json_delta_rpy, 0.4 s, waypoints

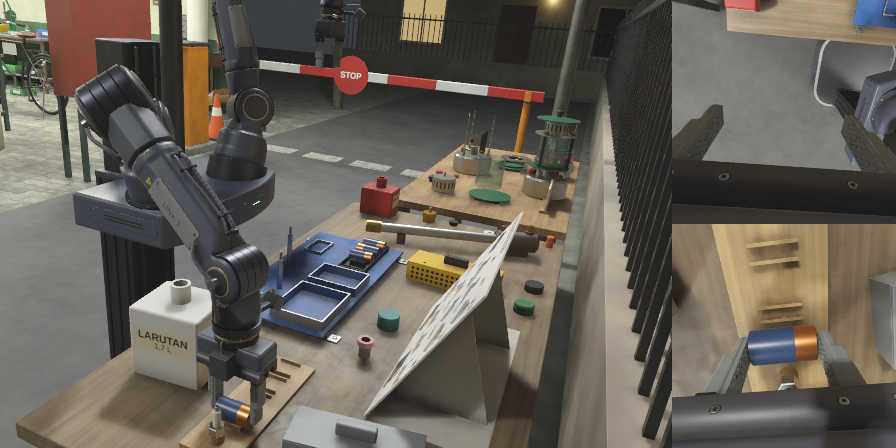R 502 -495 35, 0 0 -100, 100 -2 0, 60. L 161 465 471, 0 0 -100, 0 -100 0, 110. Base. Camera 891 -1067 592, -37 86 -35, 90 42 7

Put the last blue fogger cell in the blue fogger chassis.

{"right": {"position": {"x": -1.2, "y": 9.6, "z": 28.8}, "rotation": {"roll": 0.0, "pitch": 0.0, "yaw": -4.5}, "grip": 0.48}, "left": {"position": {"x": -0.1, "y": -0.5, "z": 0.2}, "rotation": {"roll": 0.0, "pitch": -0.1, "yaw": 0.0}}, "base": {"forward": -0.1, "left": -0.1, "turn_left": 0.0}}
